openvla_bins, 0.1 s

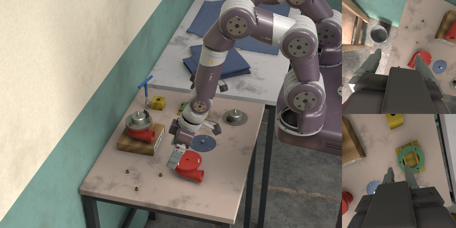R 91 -59 2073, -29 67 68, 45 -53 72, 32. L 9 121 1641, -34 73 60, 14 -59 80, 94. Base. Camera 1269, -3 -81 -59

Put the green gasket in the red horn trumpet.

127 132 132 128 128 128 87 128 128 128 128 128 128 255 128 128 128
